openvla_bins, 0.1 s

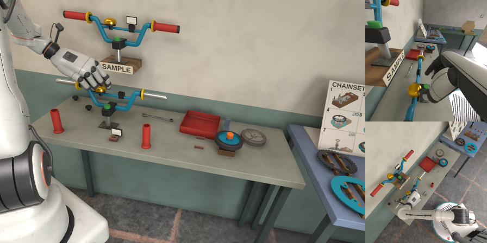R -350 -156 925, 19 53 83, 92 18 -33, 34, tips 18 29 176, 21 106 178, 9 62 106, -14 57 94, -31 56 85. Base. Camera 1377, 10 -85 -52

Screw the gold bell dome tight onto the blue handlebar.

125 125 137 130 123 130 69 128 128 128 128 128 128 128 128 128 128 128 128 128 128 128 128 128 128
